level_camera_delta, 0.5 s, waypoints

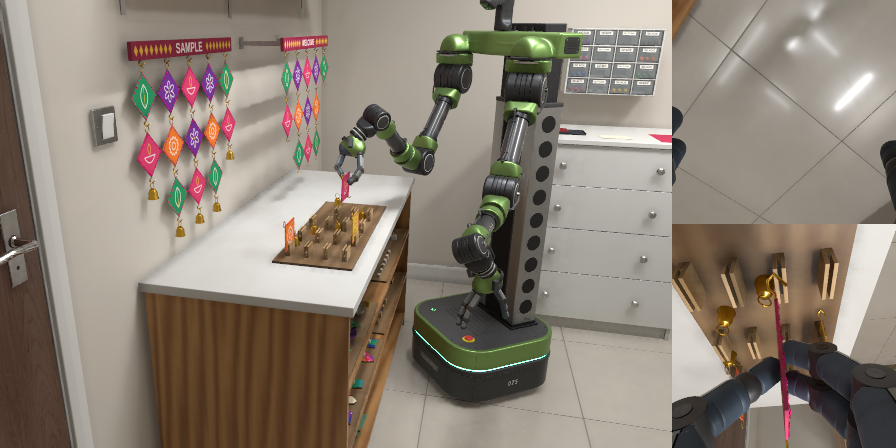R 46 489 1890, -12 86 -49, 97 0 -23, 0, tips 0 -9 144, 12 6 146, -12 5 146. L 431 790 1492, 0 100 0, 93 0 37, 126, tips 0 75 145, 12 -74 147, -12 -74 147. Base. Camera 1423, 0 32 95, 100 -1 0

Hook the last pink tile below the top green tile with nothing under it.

R500420591490500502500t500510495i500492497m500491496 L500500500500500500500 B500500500
